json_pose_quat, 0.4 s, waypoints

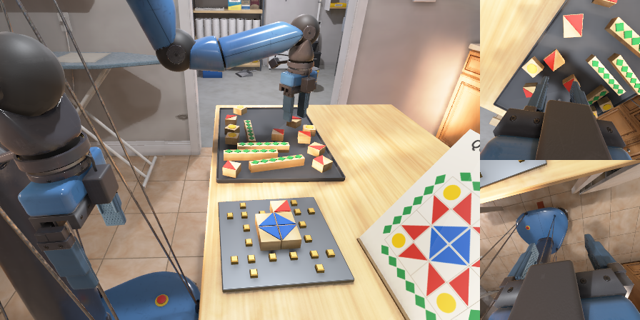R 171 -228 108, 10 0 -99, 0 -100 0, 94. L 523 283 82, 0 -1 -100, -83 -55 0, 45. Base. Camera 348 -501 406, 2 85 -52, 100 -2 1
{"right": {"position": [0.171, -0.228, 0.108], "rotation": [0.001, -0.999, 0.000, -0.051], "gripper": 0.094}, "left": {"position": [0.523, 0.283, 0.082], "rotation": [0.002, 0.881, -0.474, 0.002], "gripper": 0.045}, "base": [0.000, 0.000, 0.000]}

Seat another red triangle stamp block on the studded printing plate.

{"right": {"position": [0.171, -0.228, 0.109]}, "left": {"position": [0.545, 0.377, 0.063], "rotation": [0.003, 0.930, -0.367, 0.001]}}
